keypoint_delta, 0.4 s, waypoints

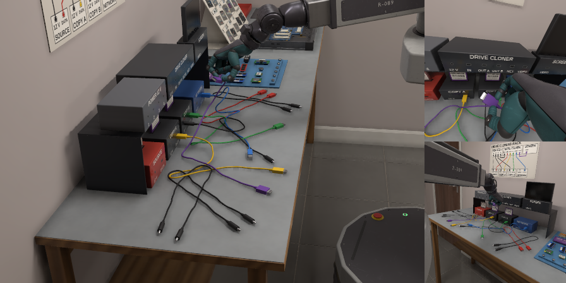R -3 608 1565, -25 88 -41, -79 6 61, 0, tips 19 33 106, 20 62 103, 7 32 70, -8 29 64, -17 31 56. Base. Camera 777, -2 46 89, 100 4 0

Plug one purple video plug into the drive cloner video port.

R505470546455499531470500542t501522485i501484490m500500501r500500499l500500501 B500500500
